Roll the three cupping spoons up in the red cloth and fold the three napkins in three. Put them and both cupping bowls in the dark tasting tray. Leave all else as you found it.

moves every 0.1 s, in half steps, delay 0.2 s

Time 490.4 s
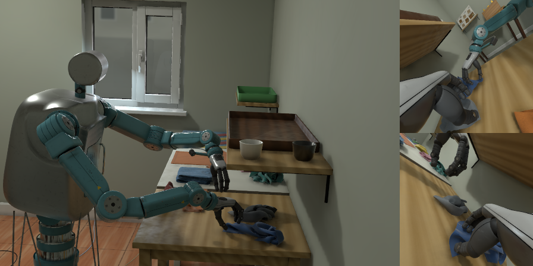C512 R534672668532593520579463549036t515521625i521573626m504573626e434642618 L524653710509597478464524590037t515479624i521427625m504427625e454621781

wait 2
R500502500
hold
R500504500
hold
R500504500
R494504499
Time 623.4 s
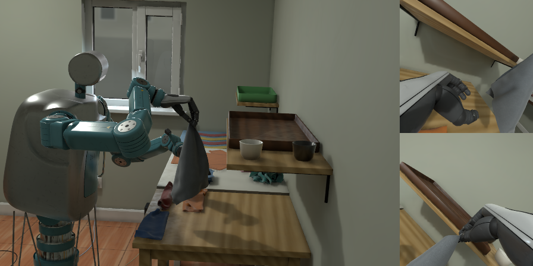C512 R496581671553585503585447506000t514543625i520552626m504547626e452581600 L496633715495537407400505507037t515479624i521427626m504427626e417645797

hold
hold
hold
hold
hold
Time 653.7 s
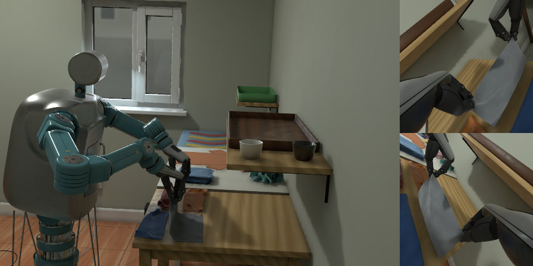C512 R482643642510599504590490543000t513543625i520551626m504548626e416600568 L485643697510599496408511538000t515460624i523450625m504455624e455621778

R486518500499496504500 L484518502501502504500
R488514502 L488514502
R490510501 L492510501500500502500
R494506501 L496504499
hold
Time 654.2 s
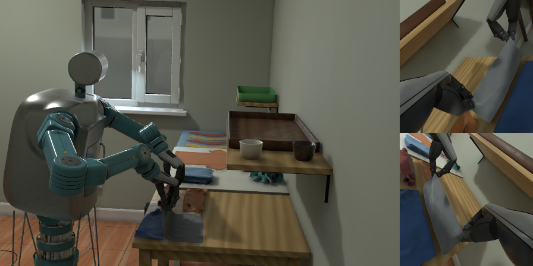C512 R477648643506600503588493547000t513543625i520551626m504548626e413601568 L480648698507600497408507540000t515460624i523450625m504455624e453624779

L500500500
hold
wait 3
R504494499 L504496499
R510488501498500502500 L508490499
R518484500 L512486500502498502500
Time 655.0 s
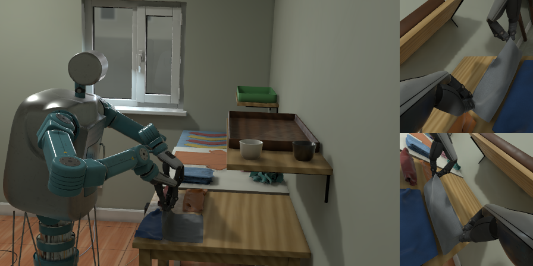C512 R476649643506600503588493547000t513543625i520551626m504548626e413601567 L480649698506600497408507540000t515460624i523450625m504455624e453625779

R522480499498502502500 L514486500503496504500
R524480499 L518484500
R528482498498504502500 L522484499500496502500
R530486498498504502500 L524490499500494502500
R532490500498504502500 L524494499500496502500
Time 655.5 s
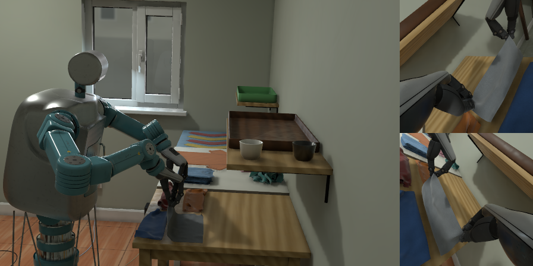C512 R481645643505600502589495546000t513543625i520551626m504548626e417601569 L483645698505600498408505538000t515460624i523450625m504455624e454622777

R534496499498502502500 L526498500500496502500
R535500501498502502500 L530500500500496502500
R534504499498504502500 L532504500503498504500
R536506499 L532506500e507490495
R536506499500504502500 L532508500500498502500e508490497
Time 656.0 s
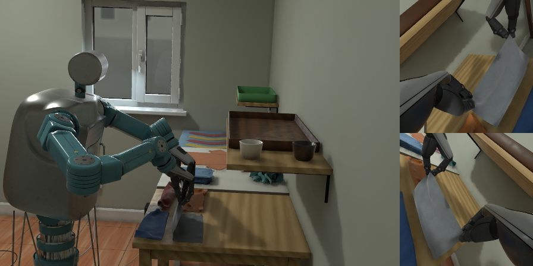C512 R490643642502600501590498543000t513543625i520551626m504548626e423601572 L491644697502600499406502534000t515460624i523450625m504455624e456621775

R536506501498504502500 L532508500500496502500
R535508501498504502500 L532508500
R532510500498504502500 L530510500500498502500
R530512500498504502500 L528512500500498502500
R530514500498504502500e518500516 L528514500500498502500
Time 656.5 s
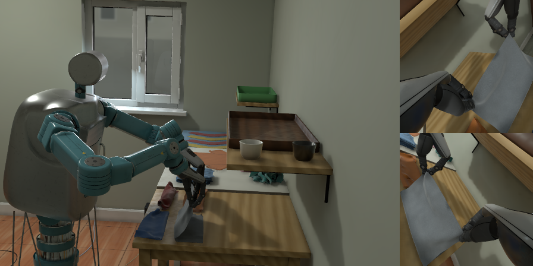C512 R499645642500600500592500540000t513543625i520551626m504548626e429603577 L499646697500600500405500532000t515460624i523450625m504455624e458619774

R530518500e518500516 L528518500500498502500
R530520500500504502500 L528520500500498502500
R528526500498504502500 L526524500503498504500
R526526500498504502500 L526524500
R526526498498502502500 L524524499500498502500
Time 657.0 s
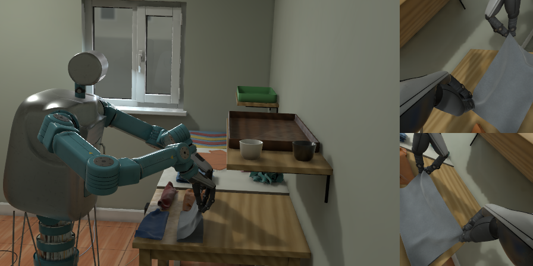C512 R506648642498600499593503537000t514543625i520551626m504548626e434604581 L505650697497600501405497531000t515460624i523450625m504455624e458619772

R526526498498502502500 L524524499500496502500
R524526501498504502500 L524524501500496502500
R522526501498504502500 L522524501500498502500
R522526501 L520524501
R520524499500502502500 L518524500500498502500
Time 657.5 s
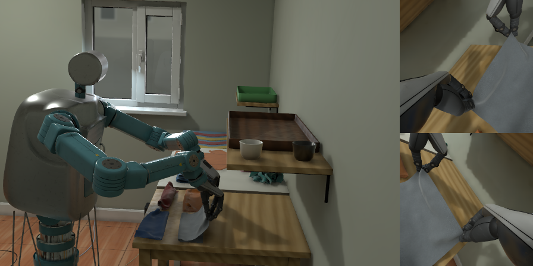C512 R513655642495600498594506535000t514543625i520551626m504548626e438607586 L512656697495600502404494528000t515460624i523450625m504455624e458619768

R516522500500504502500 L516522500500498502500
R514522500498504502500 L514518500500500502500
R512520500 L510516501500500502500
R510516499 L510514501
R508512499500502500500 L508512499
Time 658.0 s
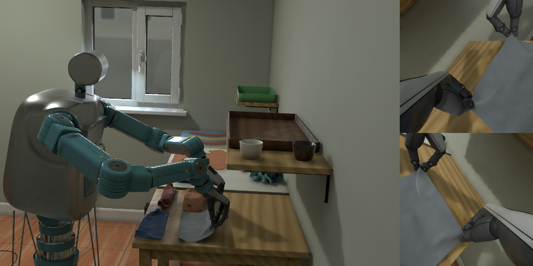C512 R518662642492600497594508532000t514543625i520551626m504548626e441609590 L517663697492600502404492528000t515460624i523450626m504455624e458620765

R506508499 L506510499
R502504502
R500502500
hold
R500500500500500502500
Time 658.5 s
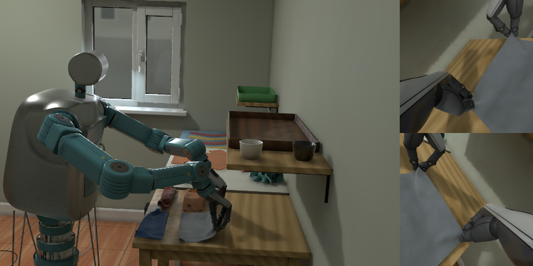C512 R520665642492600497595508531000t514543625i520551626m504548626e442610592 L518665697492600502404492527000t515460624i523450626m504455624e458621764

L500500500502498502500
hold
L500500500500500500500
hold
hold
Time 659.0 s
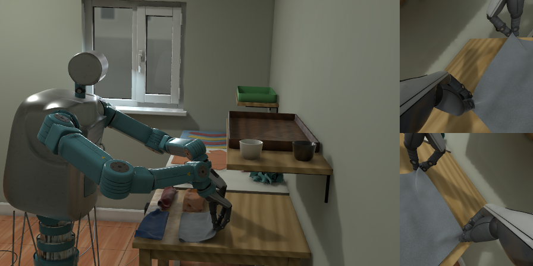C512 R520665642491600497595509531000t514543625i520551626m504548626e442610592 L518665697491600503404491526000t515460624i523450626m504455624e459621763

hold
hold
R496496499501500496500 L496496501499500496500
R492492499503500492500 L492492501497500492500
R488488498502500488500 L488490500496500488500
R484486500504500485500 L486490500496500484500
